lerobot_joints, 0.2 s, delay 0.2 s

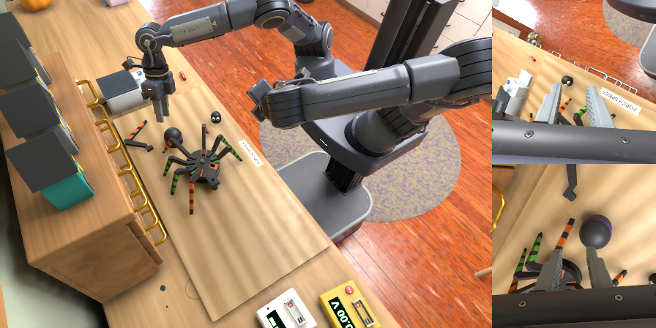R joints -30 57 -69 66 -127 -74 14, 634 -195 140, 18 25 -95, -67 -68 -31, 30. L joints 5 25 27 92 -160 -70 -151, 420 11 254, -25 -72 -65, -34 69 -64, 30. Torso joints 513. Base. Camera 769 497 821, -31 -49 -82, -85 53 0
{"right_j1.pos": -30.2, "right_j2.pos": 57.4, "right_j3.pos": -68.5, "right_j4.pos": 66.1, "right_j5.pos": -127.0, "right_j6.pos": -74.4, "right_j7.pos": 13.5, "right_grip.pos": 27, "left_j1.pos": 4.9, "left_j2.pos": 25.4, "left_j3.pos": 26.8, "left_j4.pos": 92.4, "left_j5.pos": -159.9, "left_j6.pos": -70.4, "left_j7.pos": -151.3, "left_grip.pos": 28, "t1.pos": 513.2, "forward.pos": 0.0, "left.pos": 0.0, "turn_left.pos": 0.0}

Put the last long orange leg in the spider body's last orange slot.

{"right_j1.pos": -24.2, "right_j2.pos": 57.1, "right_j3.pos": -63.4, "right_j4.pos": 65.4, "right_j5.pos": -127.9, "right_j6.pos": -66.5, "right_j7.pos": -16.3, "right_grip.pos": 27, "left_j1.pos": 3.7, "left_j2.pos": 27.2, "left_j3.pos": 28.9, "left_j4.pos": 90.3, "left_j5.pos": -163.3, "left_j6.pos": -72.2, "left_j7.pos": -151.0, "left_grip.pos": 28, "t1.pos": 513.6, "forward.pos": -0.2, "left.pos": -0.1, "turn_left.pos": 0.0}
